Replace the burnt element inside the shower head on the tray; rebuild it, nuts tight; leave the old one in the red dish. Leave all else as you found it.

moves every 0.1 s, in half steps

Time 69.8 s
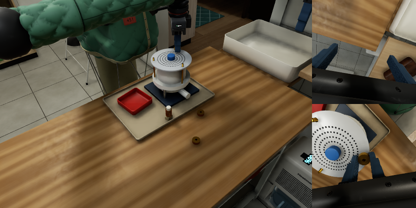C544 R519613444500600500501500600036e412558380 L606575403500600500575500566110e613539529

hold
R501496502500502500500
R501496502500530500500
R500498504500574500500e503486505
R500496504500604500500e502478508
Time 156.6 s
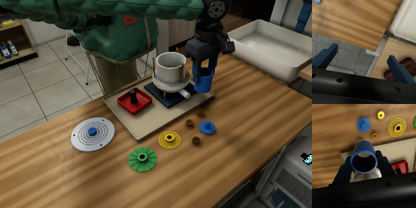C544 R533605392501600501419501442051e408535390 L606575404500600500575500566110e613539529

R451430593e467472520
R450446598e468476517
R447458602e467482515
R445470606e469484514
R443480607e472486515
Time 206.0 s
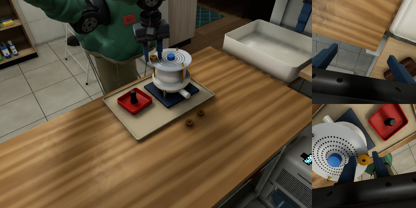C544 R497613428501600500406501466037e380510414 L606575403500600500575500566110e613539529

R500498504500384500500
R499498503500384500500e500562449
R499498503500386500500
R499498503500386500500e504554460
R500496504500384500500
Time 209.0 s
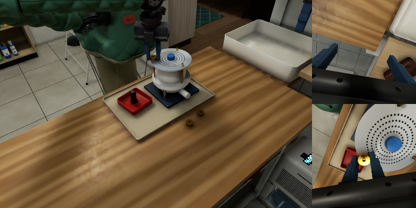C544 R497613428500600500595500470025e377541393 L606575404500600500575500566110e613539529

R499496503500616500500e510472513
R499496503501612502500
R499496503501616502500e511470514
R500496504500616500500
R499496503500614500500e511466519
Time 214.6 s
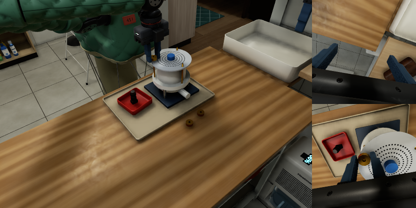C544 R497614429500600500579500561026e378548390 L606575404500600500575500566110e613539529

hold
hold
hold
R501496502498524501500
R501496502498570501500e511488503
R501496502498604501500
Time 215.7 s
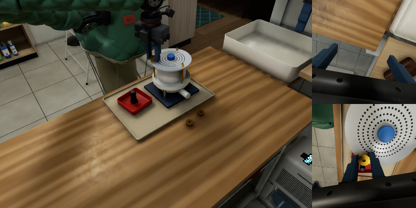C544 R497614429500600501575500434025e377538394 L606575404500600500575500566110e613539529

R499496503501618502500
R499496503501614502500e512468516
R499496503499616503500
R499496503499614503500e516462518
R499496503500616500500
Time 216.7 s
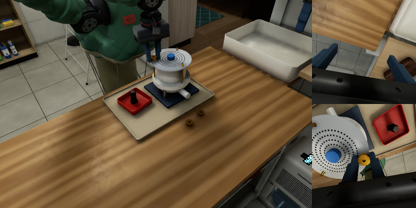C544 R497614428501600501405501468025e379515410 L606575403500600500575500566110e613539529

R500496504500616500500
R500496504498614501500e533442548
R500496504498616501500
R500496504500616500500
R500496504500592500500e541448548
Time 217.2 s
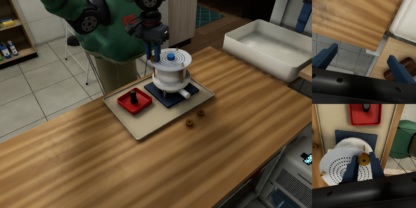C544 R497614428501600500424501565025e385498426 L606575404500600500575500566110e613539529

R500496504500546500500
hold
hold
hold
hold
hold
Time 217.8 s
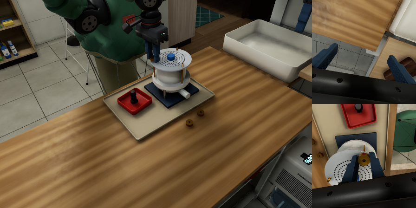C544 R497614428501600499431501573025e386495429 L606575404500600500575500566110e613539529

R500494504
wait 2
R501494506500500500511
hold
R500494504
hold
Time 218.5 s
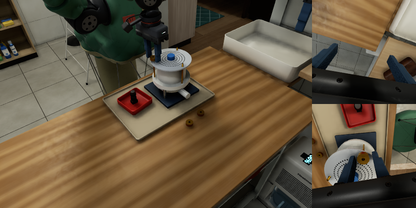C544 R497613429501600499431501573036e386495429 L606575404500600500575500566110e613539529

R501498502500474500500
R501498502500430500500
R498498501500398500500e483568426
R498498501500386500500
R499498503500386500500e492572428
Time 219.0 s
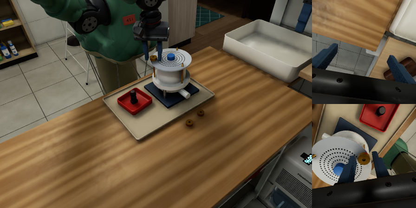C544 R497613428501600500400501507036e381506418 L606575403500600500575500566110e613539529

R500498504500384500500
R500498504500384500500e498566443
R500496504500382500500
R499496503500384500500e502560452
R499498503500386500500
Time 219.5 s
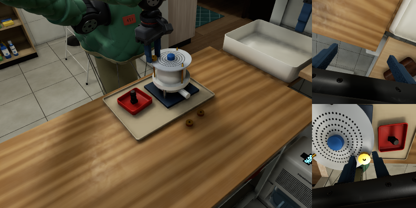C544 R497613429500600501444501417036e378522405 L607575404500600500575500566110e613539529

R499500503500386500500e506552459
R500498504500384500500
R500498504500386500500e507548465
R500496504500382500500
R499498503500386500500
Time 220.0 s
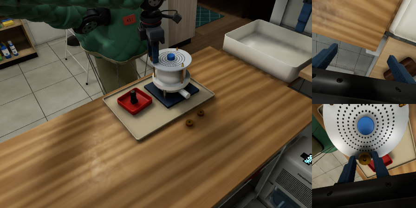C544 R497613429499600500544501410036e378533397 L606575403500600500575500566110e613539529

R501498502500384500500e508542472
R501498502502384499500
R499498503500384500500e509540476
R500496504500384500500
R500496504500384500500e511534479
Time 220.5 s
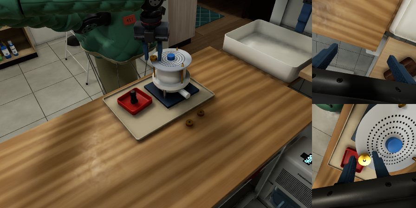C544 R497613429499600500600501493036e378542392 L606575403500600500575500566110e613539529

R501496502500384500500
R499498503500386500500e509536480
R499498503500412500500
R499498503500454500500
hold
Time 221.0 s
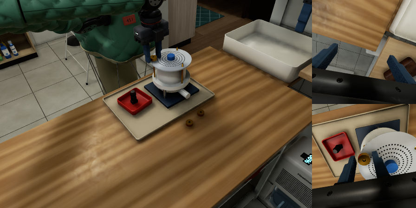C544 R497613429500600500579500561036e378548389 L606575403500600500575500566110e613539529

hold
hold
R501498502500500500477
hold
hold
hold
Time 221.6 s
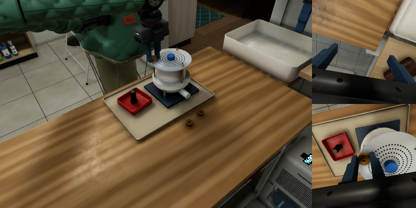C544 R497614429500600500579500561025e378548389 L606575403500600500575500566110e613539529

R500496504
hold
R500496504500526500500
R500496504500570500500e507488503
R500496504500602500500
R500496504500614500500e507478508
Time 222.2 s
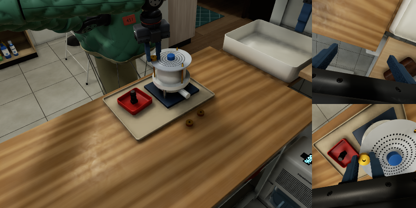C544 R497614429500600500597500522025e378545391 L606575404500600500575500566110e613539529

R500496504500614500500
R500496504500614500500e509474511
R500496504500616500500
R500496504500618500500e508472514
R500496504500616500500
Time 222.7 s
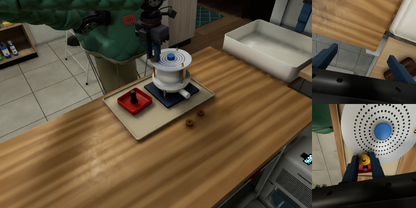C544 R497614429500600500568500427025e377537395 L606575404500600500575500566110e613539529

R500496504500614500500e509470515
R499496505500618500500
R499496505501614502500e511466519
R499496505501616502500
R499496505500616500500e516460523
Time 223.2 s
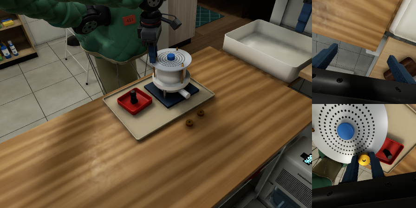C544 R497614428500600501471501404025e378527402 L607575403500600500575500566110e613539529

R500496504500616500500
R499496505500614500500e519454528
R500496504500616500500
R500496504501616502500e523448535
R500496504500614500500
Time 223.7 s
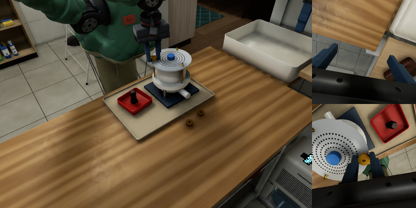C544 R497614428501600500403501477025e380513411 L606575404500600500575500566110e613539529

R500496504500616500500e531442547
R500496504500616500500
R500496504500616500500e541436557
R500494504500592500500
R500494504500548500500
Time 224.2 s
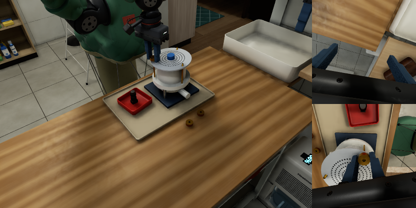C544 R497614428501600500428501569025e386497427 L606575404500600500575500566110e613539529

hold
hold
hold
R500494504500498500521
hold
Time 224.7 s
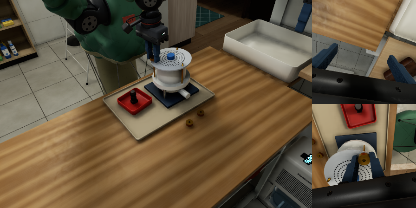C544 R497614428501600499431501573025e386496428 L606575403500600500575500566110e613539529

hold
hold
hold
hold
R501488502e505514481
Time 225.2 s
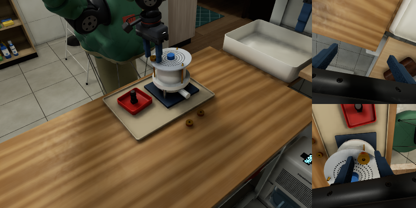C544 R497613429501600500431501572046e386496428 L606575404500600500575500566110e613539529

R501466502e489526470
R508446498500490500500e478546452
R520432486500472500500e485564432
R536438471500458500500e506576417
R551452460500448500500e535560427
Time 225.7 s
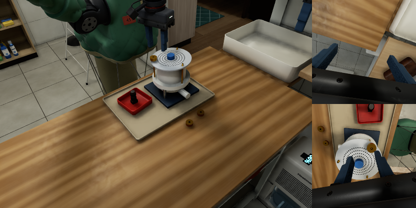C544 R502599424501600500417501556046e380508416 L606575404500600500575500566110e613539529

R564466452500440500500e556542443
R579484441500432500500e578534448
R589506430500426500500e592540444
R588536428500424500500e597550439
R582560434499424498500e594558439
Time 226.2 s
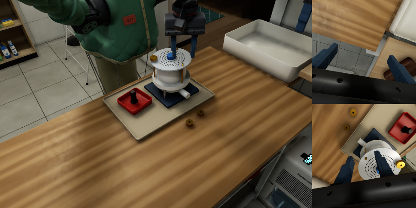C544 R523601407500600501400500495046e397518403 L607575404500600500575500566110e613539529

R569584444499424498500e588566440
R556600454499424498500e580574443
R545612466499422498500e570580446
R534618475499422498500e562580451
R521618485499422498500e553572461
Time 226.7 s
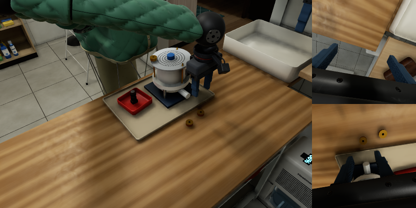C544 R536629396500600501427501432046e413535390 L606575403500600500575500566110e613539529

R514608492499424498500e545558470
R506586499499434498500e537552476
R502558503499450498500e527546479
R500528504499472498500
hold
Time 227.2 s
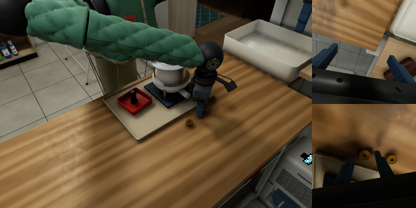C544 R537647395500600501464501407046e419546384 L606575403500600500575500566110e613539529

R499496503500498500500
hold
hold
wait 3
R500498500
hold
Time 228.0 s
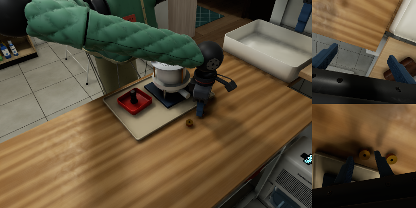C544 R537647395500600501464501407046e419546384 L606575404500600500575500566110e613539529

hold
R499496503
hold
R499502503
R499512503
R499520503
R499520503
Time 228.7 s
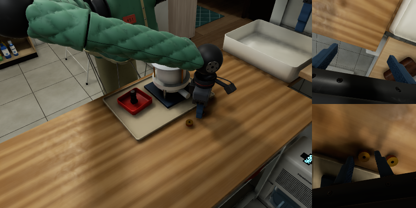C544 R537649395500600501464501407046e419547384 L606575404500600500575500566110e613539529

R501514502
hold
hold
hold
R499496503498500501467
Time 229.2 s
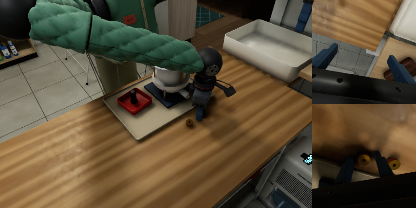C544 R537651395500600501464501407046e420547384 L606575404500600500575500566110e613539529

hold
hold
hold
hold
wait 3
R500488504
